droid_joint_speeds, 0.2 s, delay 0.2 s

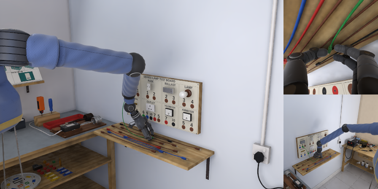R joints 78 38 -114 68 -56 -31 108, 937 -526 834, 30 -44 -84, 94 28 19, 15, tips 0 -20 158, 15 18 160, -15 18 160. Torso joints 886. Base. Camera -832 -1059 1577, 92 31 -24, 32 -95 -1

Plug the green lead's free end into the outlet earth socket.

[0.00, 0.00, 0.00, 0.00, 0.00, 0.00, 0.00, 0.90, 0.000, 0.000, 0.000, 0.000, 0.000, 0.000, 0.000, 0.000, 0.000, 0.000, 0.000, 0.000, 0.00]
